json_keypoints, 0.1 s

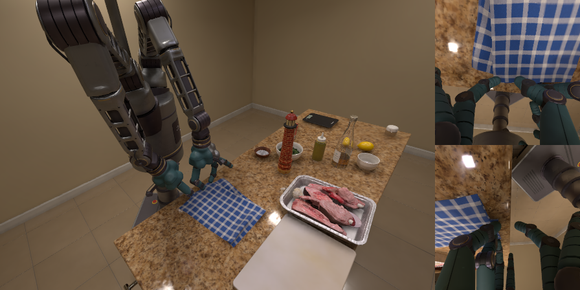R 251 -386 941, 31 36 -88, -70 71 5, 35, tips 0 -32 231, 37 161 209, 0 31 235, -37 164 206. L 355 -345 941, 0 -1 -100, -61 -79 0, 35, tips 0 33 231, 37 -164 207, 0 -31 235, -37 -164 206. Camera 466 -1155 1679, -4 84 -53, 100 1 -6
{"right": {"points": [214.6, -429.5, 1046.3, 270.3, -405.8, 939.1, 232.2, -366.8, 941.9], "thumb": [0.0, -31.7, 230.8], "index": [36.8, 161.2, 209.4], "middle": [0.0, 31.3, 234.9], "ring": [-36.8, 163.9, 206.4]}, "left": {"points": [355.0, -344.2, 1061.0, 338.3, -366.8, 941.0, 372.3, -322.9, 940.9], "thumb": [0.0, 33.1, 231.2], "index": [36.8, -163.6, 206.9], "middle": [0.0, -30.7, 234.7], "ring": [-36.8, -164.3, 206.4]}}

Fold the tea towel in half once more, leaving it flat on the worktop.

{"right": {"points": [214.7, -428.9, 1040.1, 269.4, -405.2, 932.1, 229.7, -364.3, 936.1], "thumb": [0.0, -33.3, 231.5], "index": [36.9, 165.3, 205.4], "middle": [0.0, 31.2, 235.0], "ring": [-36.9, 164.1, 206.2]}, "left": {"points": [355.0, -343.8, 1058.4, 338.1, -366.3, 938.3, 372.5, -321.7, 938.4], "thumb": [0.0, 34.0, 231.8], "index": [36.9, -163.8, 206.7], "middle": [0.0, -31.4, 234.9], "ring": [-36.9, -163.7, 206.3]}}
